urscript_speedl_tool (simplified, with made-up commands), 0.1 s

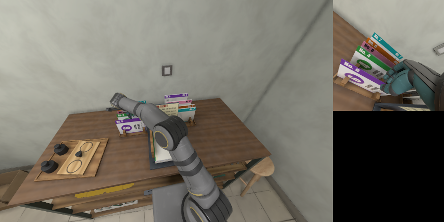R -227 509 511, 0 100 -7, 8 7 99, 12, tips 12 27 104, 18 52 105, 3 51 105. Base. Camera 695, 0 67 74, 100 0 0

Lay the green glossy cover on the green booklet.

speedl(in_tool([0.028, 0.146, 0.005, -0.41, 0.03, -0.56]), a=5)
rq_move(214)
set_thumb([0.000, 0.000, 0.000])
set_index([0.000, 0.000, 0.000])
set_middle([0.000, 0.000, 0.000])
set_base([0.000, 0.000, 0.00])
